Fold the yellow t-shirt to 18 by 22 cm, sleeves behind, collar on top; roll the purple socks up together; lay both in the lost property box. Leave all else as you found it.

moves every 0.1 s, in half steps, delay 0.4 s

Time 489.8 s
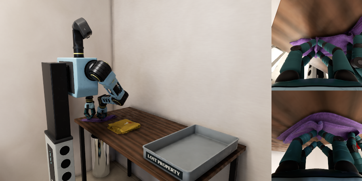C511 R424634641483583553403495476000t518494632i519510632m481506632r481495632e474569548 L400635640500600500598500482000t518509632i519492632m481490632r481506632e341532651

L500498496
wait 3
R499500497501498498500t500508496i500487494m500488494r500511494 L495500497
R497500498t500498498i500497497m500500497r500500497 L490502497500498500500
R495500497501498498500t500487500i500508499m500513499r500487499 L487502495
R493498496501496498500t500483499i500513499m500517499r500483499 L486502497
R494498494t501484500i500514500 L486502497
R494498494500496500500t500492500i500509500 L488502498
R496500495500496500500i500503500 L489502496
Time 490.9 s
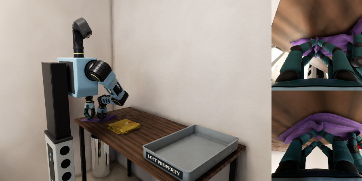C511 R424634641483583553403495476000t518494632i519510632m481506632r481494632e474570548 L399635640500600500598500482000t518509632i519492632m481490632r481506632e340532651

R496500495 L487502495
R495500497501496498500t500501500 L486504497
R493500496 L486504497
R493498496501496498500 L488502498
R496498495 L488502498
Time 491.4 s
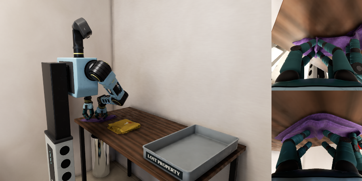C511 R423634640482583553404496473031t518476631i519523631m481522631r481478631e474570548 L396636640500600500599500483000t518509632i519492632m481490632r481506632e339531650

R498498496
L495500497
hold
hold
hold
